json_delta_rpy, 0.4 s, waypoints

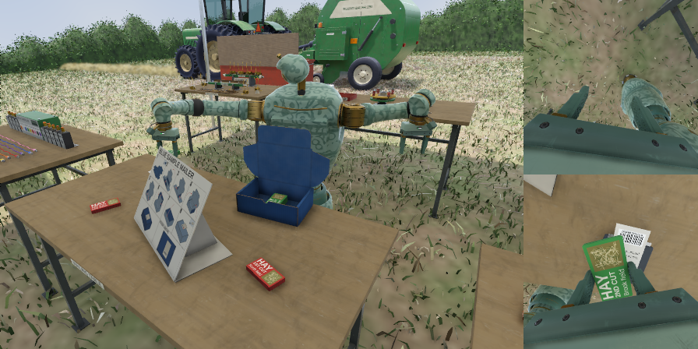R 517 -518 150, 1 -1 -100, 18 -98 2, 58. L 218 503 163, -1 -1 -100, 30 -95 0, 76. Base. Camera 1546 354 623, -84 -34 -42, -36 93 -4

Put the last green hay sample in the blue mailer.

{"right": {"position": {"x": -0.3, "y": -0.8, "z": -0.2}, "grip": 0.50}, "left": {"position": {"x": -0.5, "y": -0.9, "z": 0.7}, "rotation": {"roll": 0.1, "pitch": -0.1, "yaw": 0.0}}, "base": {"forward": 24.2, "left": 63.0, "turn_left": -5.1}}
